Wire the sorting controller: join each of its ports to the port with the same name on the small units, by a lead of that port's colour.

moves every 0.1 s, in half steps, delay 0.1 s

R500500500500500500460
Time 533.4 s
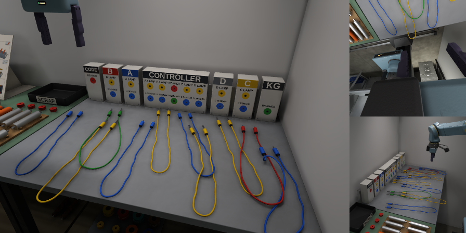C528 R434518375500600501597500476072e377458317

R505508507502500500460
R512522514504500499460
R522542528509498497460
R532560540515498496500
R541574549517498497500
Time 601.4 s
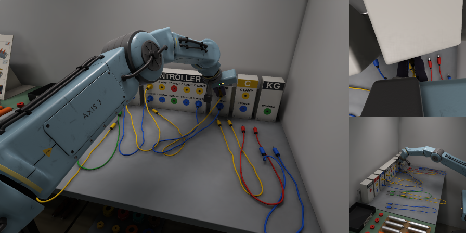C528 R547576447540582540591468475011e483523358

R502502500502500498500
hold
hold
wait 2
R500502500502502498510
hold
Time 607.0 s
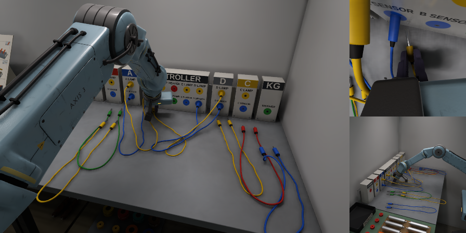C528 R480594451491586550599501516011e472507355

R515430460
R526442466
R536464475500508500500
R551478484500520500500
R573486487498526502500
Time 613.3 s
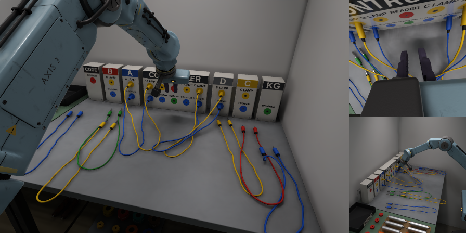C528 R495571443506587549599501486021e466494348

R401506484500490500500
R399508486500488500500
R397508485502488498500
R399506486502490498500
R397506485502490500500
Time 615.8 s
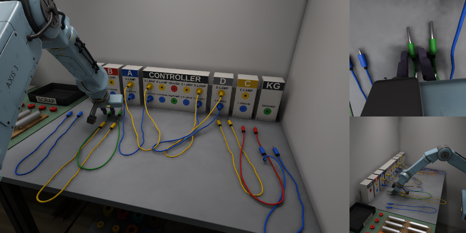C528 R435598446497586551600500505021e436502356

hold
hold
R500500500500500500479
hold
hold
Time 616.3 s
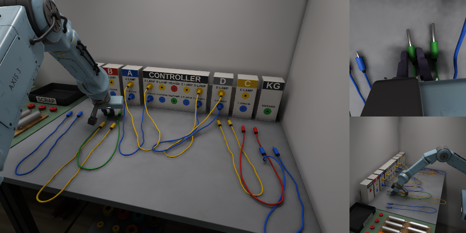C528 R435599447497586551600501505013e436504357

hold
hold
hold
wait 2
R501486492
R501466482
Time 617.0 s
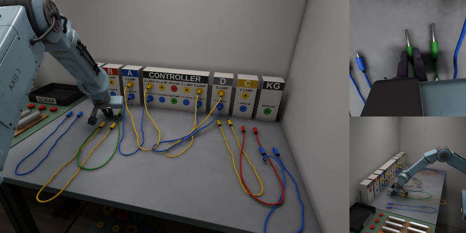C528 R435599447497586551600501505011e436504357

R501442468
R501424458
R502416452
R504414450
R511424457
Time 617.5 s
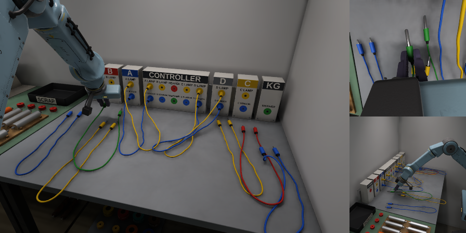C528 R435583438497586551600500505011e436489347

R523438469500502500500
R550462490500508502500
R576484506498512502500
R594496517498514500500e532510513
R600500520500514500500e536516518
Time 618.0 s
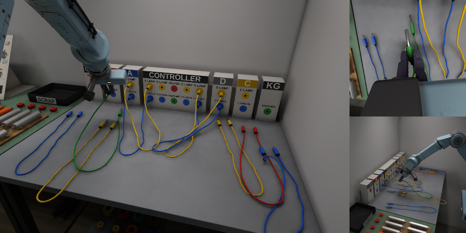C528 R446569432499586551600501500011e441480339

R600502522502514500500
R602502522500514500500
R602500520500516500500
R602502520500516500500
R598504522500514500500
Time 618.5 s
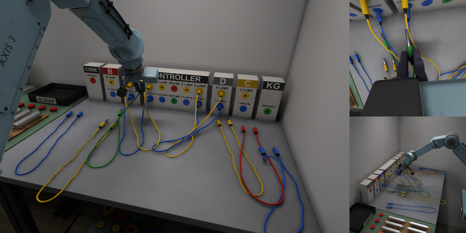C528 R474569438506586550599501486011e452485344

R590508521500514500500
R570520517500510500500
R546532516
R528544515
R516550515
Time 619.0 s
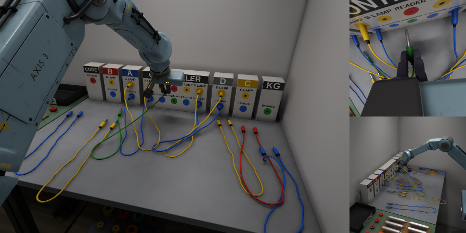C528 R495573444511586549597501477011e462495350

R510552514
R508552511
R506544511
R505534509
R503520505500502500500
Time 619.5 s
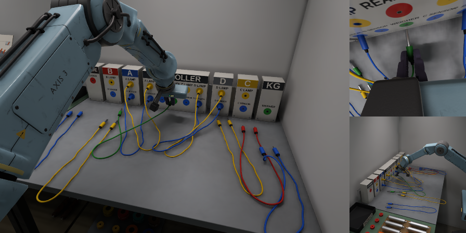C528 R498586447511586549597501477011e466504355

hold
hold
hold
R500500502
R501500506
R503500509
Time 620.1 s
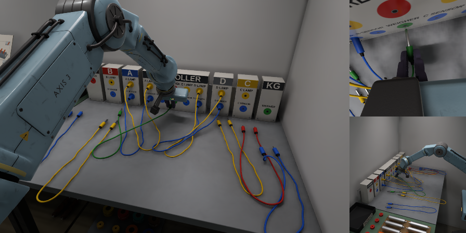C528 R498589448511586549597501476011e466506356

R502502511
R502500511
R502500512
R502500511
R502500511
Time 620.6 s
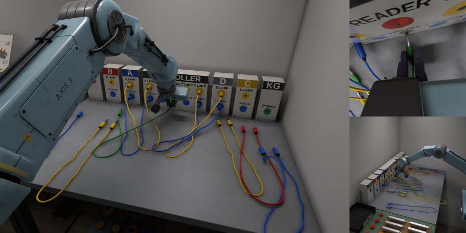C528 R499589451511586549597501476011e467509358

R504500511
R504500513
R504500515
R505500517502500498500
R505500517
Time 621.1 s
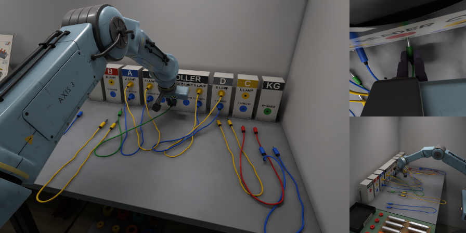C528 R499589453511587549597502476011e467512359

R505500517
R507500521
R508500526
R502502502500500500500
R499502494502500498500
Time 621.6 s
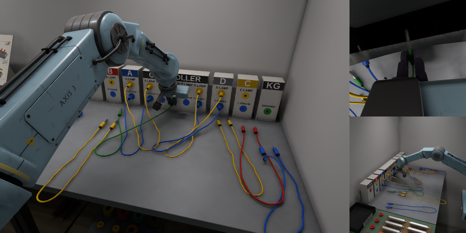C528 R500589456511587548597501475011e467515360

hold
hold
hold
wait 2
R501500496500500502500
R500500502
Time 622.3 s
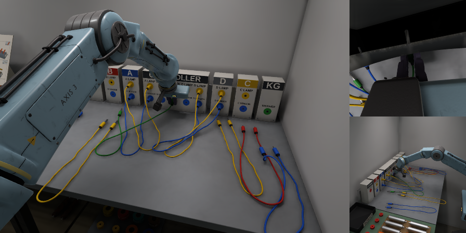C528 R500589456512586550597501476011e467514360

R501500506
R502500511
R504500515
R507500521
R506500523
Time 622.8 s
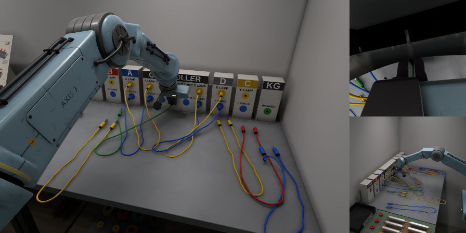C528 R500589456510587548597502475011e467516361

R506500523
R506500525
R502502502500500500500
R500502500504500499500
hold
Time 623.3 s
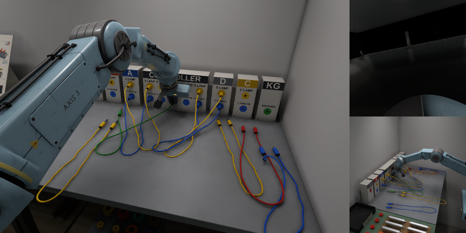C528 R500589458510587547597502475011e467518361

hold
hold
hold
R500500498500498498510
hold
hold
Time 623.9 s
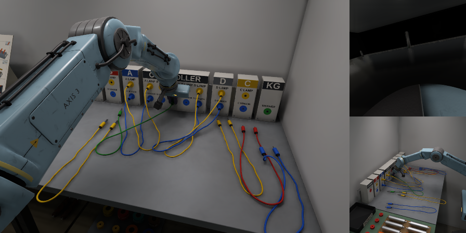C528 R500589458511587549597502476011e467517361

hold
R500496498
R499482492
R495464481
R491442468
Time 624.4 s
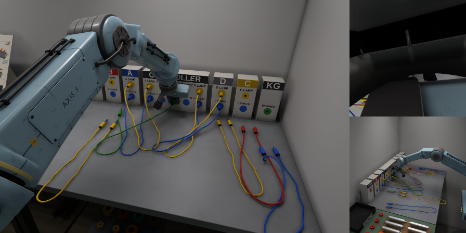C528 R500587456511586549597501476021e467512359

R484428459
R468436460502498500500
R451458466500494500500
R426482470500490500500
R407496473500486500500
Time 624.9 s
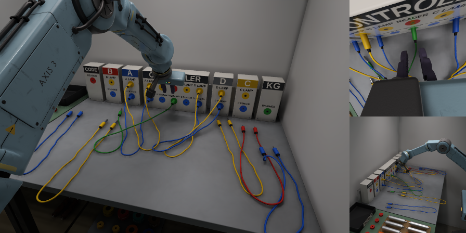C528 R493573447510586550598501478021e462497351

R393504473500484500500
R393506473500484498500
R395504471500486498500
R395502471500486500500
R401502474500484500500
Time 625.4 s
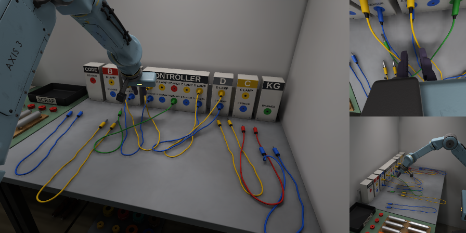C528 R463573438504586552600500493021e448485344

R409504475498486500500
R430504481498490500500
R453502488500494500500
R479500495500496500500
hold
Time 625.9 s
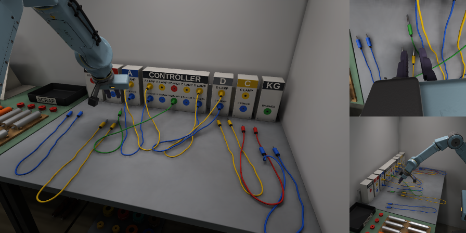C528 R445573433499586551600500502021e441482341

hold
hold
hold
R499512508
R499526516
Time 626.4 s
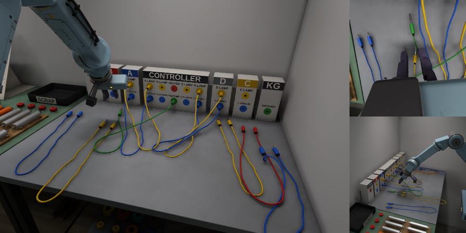C528 R444574433499586551600500503021e441482341

R500542526
R499550530
R499556534500500502500
R499556534
R501552531500498500500
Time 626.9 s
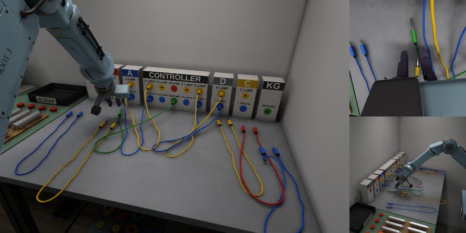C528 R443586440498586551600501503021e441491349

R501548529500498500500
R509534520
R512520512
R509512508
R503514509
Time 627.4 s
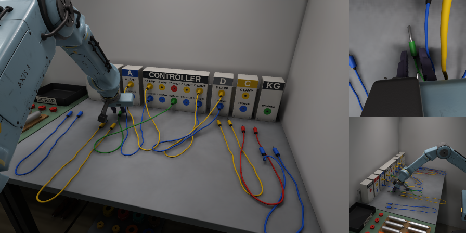C528 R445596446497586551600501504021e444502357

R500516510
R501512508
R499508504
hold
hold
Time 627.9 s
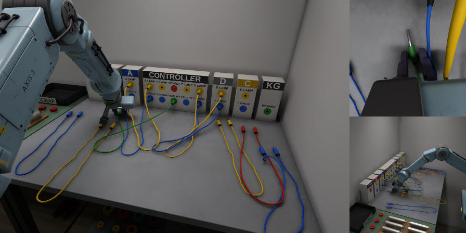C528 R445599448497586551600501504021e444505358

R500500500500500500479
hold
hold
hold
hold
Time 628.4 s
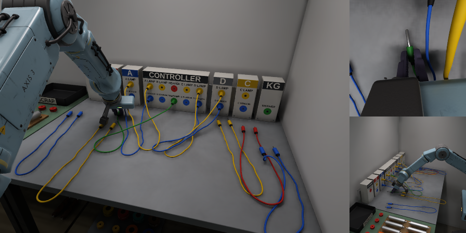C528 R445599448497586551600501504012e444505358

hold
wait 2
R501488492
R501472484
R500454474
R501442468
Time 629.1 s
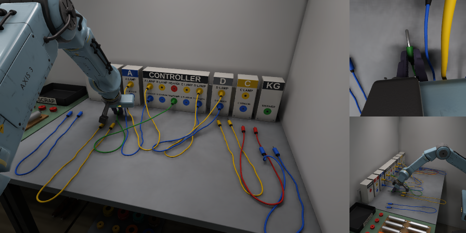C528 R445595446497586551600501504011e444499355

R502434464
R502434462
R500438464
R499440465
R500452474
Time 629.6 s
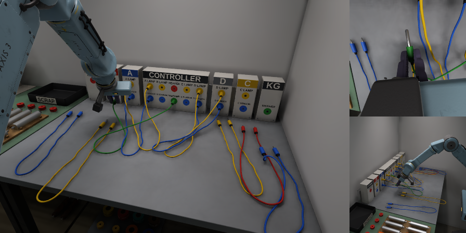C528 R445579437497586551600501504011e443487345

R501470482
R499488492
R500496498
hold
hold
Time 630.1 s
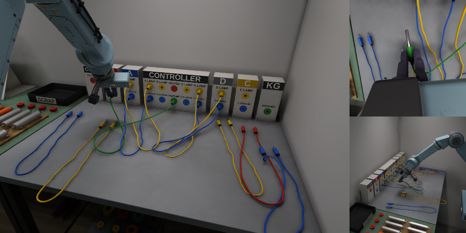C528 R446572432497586551600501504011e443481340

B500499500
B501491500
B501477500
B500462499
B500453499
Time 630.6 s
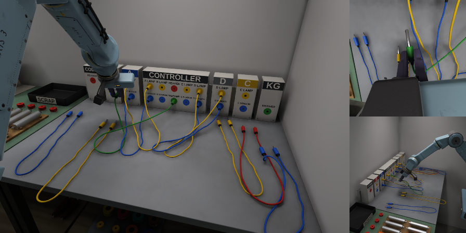C528 R452572431497586551600501504011e447481339

B500450500
B500455500
B501465499
B501481499
hold
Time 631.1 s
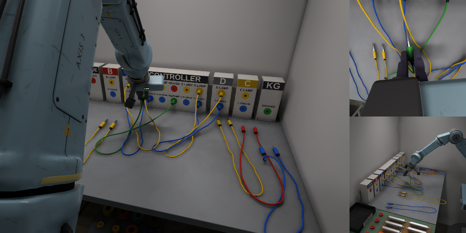C528 R475572426497586551600501504011e471481333

hold
hold
hold
hold
hold
R520500499500502498500
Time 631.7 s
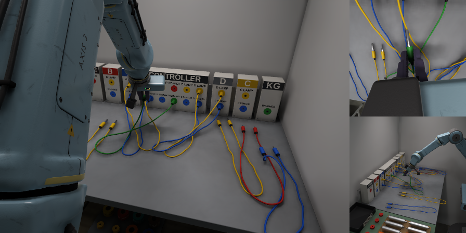C528 R475572426497586551600501504011e472481333

R543500497499504494500
R567500497499504492500
R580498497498506489500
R590498494498506489500
R592498495498506488500
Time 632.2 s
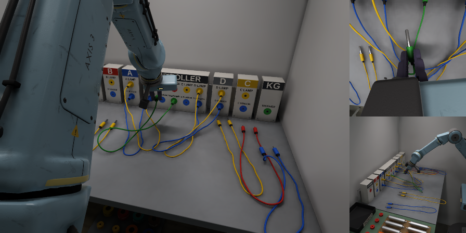C528 R488572425504586550600495500011e476481333

R594498495500506488500
R592498495500508488500
R592498495498508488500
R592498495498506488500
R592498495498506488500
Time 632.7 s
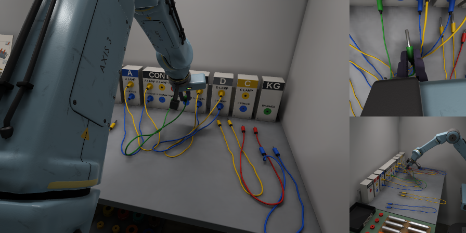C528 R513571424517586548599484494011e483483335

R592498495500506490500
R590498496500506490500
R592498495498508488500
R590498494498508488500
R590498494500506488500
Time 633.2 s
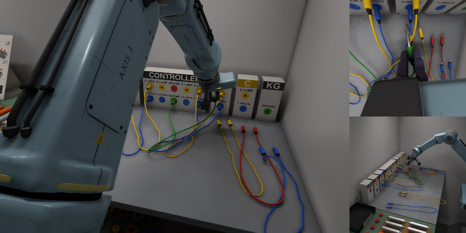C528 R539571423529584546596473489011e492487337

R594498495500506488500
R592498495498506488500
R590498494498506488500
R592498495498508488500
R588500496498508488500
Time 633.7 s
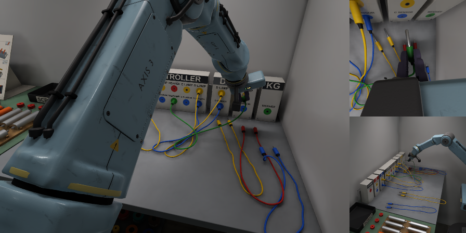C528 R566570422542580542591461483011e503496341

R583504497500508488500
R571514499500506490500
R552528504
R535540510
R522548514
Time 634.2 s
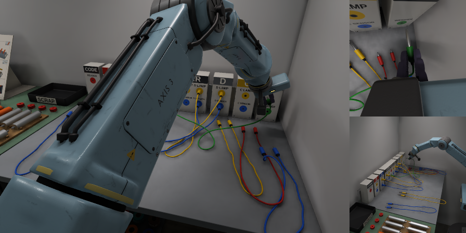C528 R584573422550577539587454479011e510505344

R514554514500500498500
R510556514
R506546511
R507534509
R503520505
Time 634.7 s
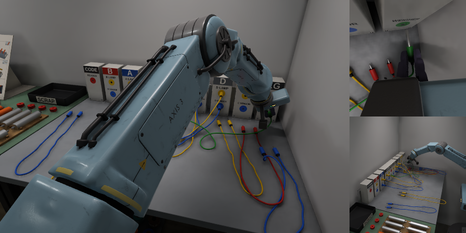C528 R588587425551577539586454479011e514516348

hold
hold
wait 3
R500500502
R501500506
R503502509502502500500
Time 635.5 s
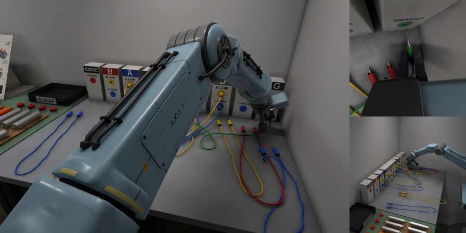C528 R589589426551577539586454479011e515519349

R505502509
R502500511
R502500511
R502500511
R504500511
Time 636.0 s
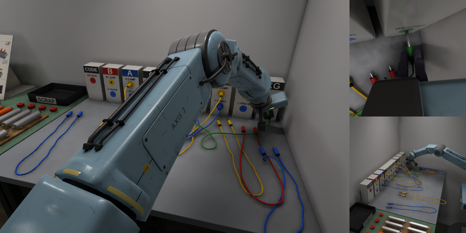C528 R589590429551577539586454478011e515522349

R504500511
R504500511
R504500513
R506500515
R506500515
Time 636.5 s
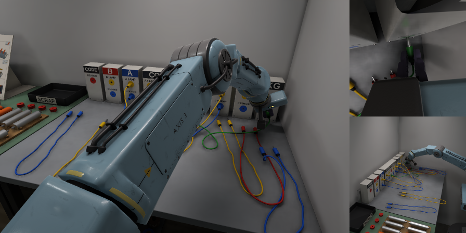C528 R590590432551577539586454478011e517527350

R504500513
R506500515
R507500519
R507500521
R507500519
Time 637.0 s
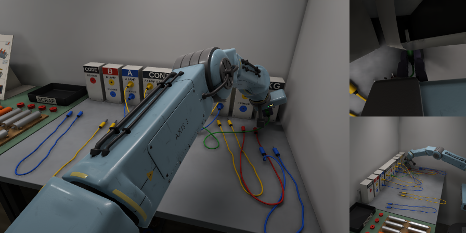C528 R591590434551577539586455478011e518531351

R507500519
R507500519
R500502502500500498500
R500500502502498498500
hold
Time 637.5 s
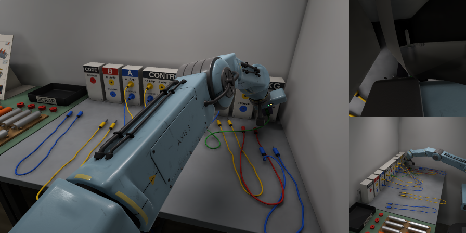C528 R591590435551577538586454478011e518533351

hold
R500500502
hold
R500500502500498498510
R500500502500498498509
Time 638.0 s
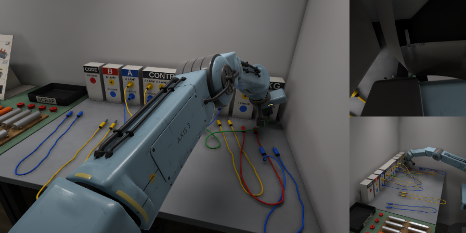C528 R591590435551577539586454478012e518532351

hold
hold
R496494497
R487482490
R477462482
